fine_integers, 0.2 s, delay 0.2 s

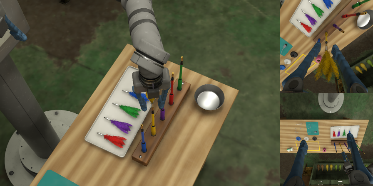R 327 -94 545, 0 0 -100, -18 98 0, 124. L 623 91 267, 0 1 -100, 79 61 0, 35. Camera 900 -373 1292, -28 41 -87, 87 50 -5
32694,-9386,54548,2888,-31278,-37,12400,62338,9105,26738,-13886,-28142,-70,3500

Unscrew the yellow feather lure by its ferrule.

32695,-9389,54548,2888,-31278,-38,12400,62354,9097,26736,-26304,-17127,-41,3500
